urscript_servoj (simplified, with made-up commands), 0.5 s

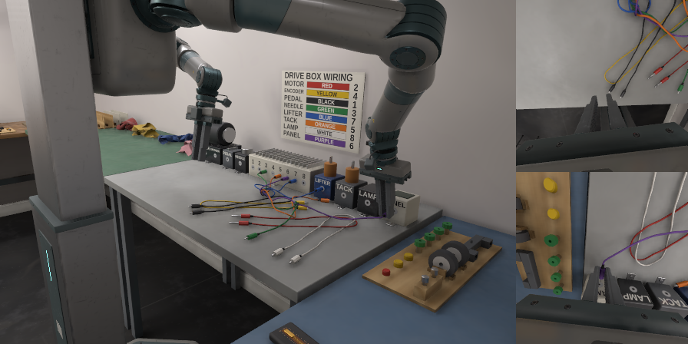R joints 75 56 -115 94 -118 43 -126, 604 -418 49, 26 0 -97, -1 100 0, 12. L joints 78 32 -113 134 -105 71 110, 319 115 156, -23 -3 -97, 13 -99 0, 22. Torso joints 874. Base. Camera -338 -924 460, 64 72 -28, 75 -66 0
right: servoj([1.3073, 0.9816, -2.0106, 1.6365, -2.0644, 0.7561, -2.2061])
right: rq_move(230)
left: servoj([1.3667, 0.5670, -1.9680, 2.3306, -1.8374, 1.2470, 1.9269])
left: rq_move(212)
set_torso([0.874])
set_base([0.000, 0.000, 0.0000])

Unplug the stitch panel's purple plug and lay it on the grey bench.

right: servoj([1.3120, 1.0694, -1.9329, 1.8942, -2.1805, 1.0574, -1.5213])
right: rq_move(255)
left: servoj([1.3660, 0.5671, -1.9685, 2.3304, -1.8386, 1.2468, 1.9269])
set_base([0.000, 0.000, -0.0002])
